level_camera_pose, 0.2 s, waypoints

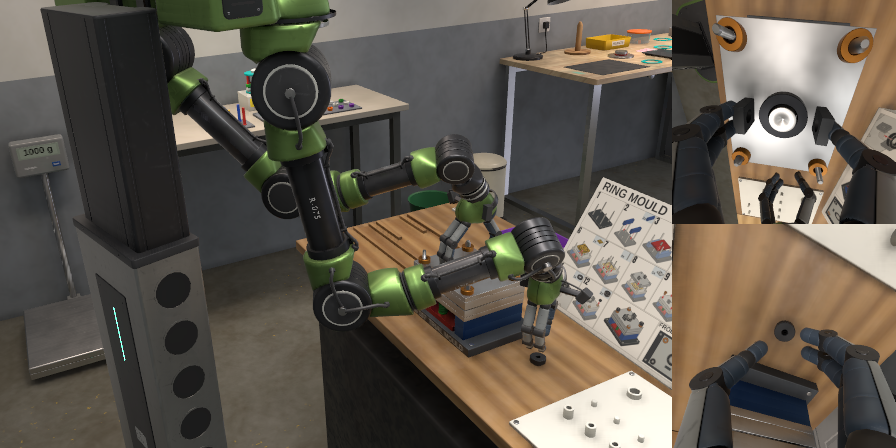R 357 728 1063, 0 100 0, -57 0 -82, 36, tips 0 -27 145, 12 26 146, -12 26 147. L 251 645 1237, -10 99 -3, 89 11 43, 90, tips 0 50 145, 12 -57 147, -12 -57 147. Base. Camera 1611, -2 41 91, 100 5 0
R589682516500600500443500418036t500500500i500500500m500500500 L563661559490599497589511543090t500500500i500500500m500500500 B500500500

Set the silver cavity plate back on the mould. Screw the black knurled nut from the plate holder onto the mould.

L563660559490599497589510543076t500453488i500543495m500543495
